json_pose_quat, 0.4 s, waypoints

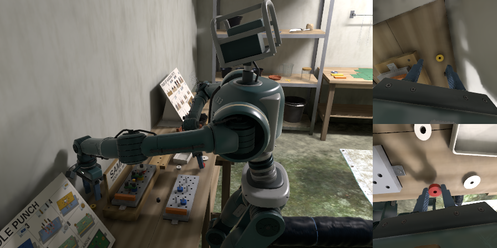R 219 -183 33, -21 -5 -98, 17 -99 1, 31. L 592 172 81, 0 1 -100, 86 -51 0, 57. Base. Camera 50 1036 781, 17 -90 -40, -98 -18 -2
{"right": {"position": [0.219, -0.183, 0.033], "rotation": [0.015, 0.991, 0.082, -0.109], "gripper": 0.031}, "left": {"position": [0.592, 0.172, 0.081], "rotation": [0.002, -0.868, -0.497, -0.002], "gripper": 0.057}, "base": [0.000, 0.000, 0.000]}

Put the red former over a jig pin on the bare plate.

{"right": {"position": [0.239, -0.125, 0.070], "rotation": [0.016, 0.990, 0.082, -0.109], "gripper": 0.000}}
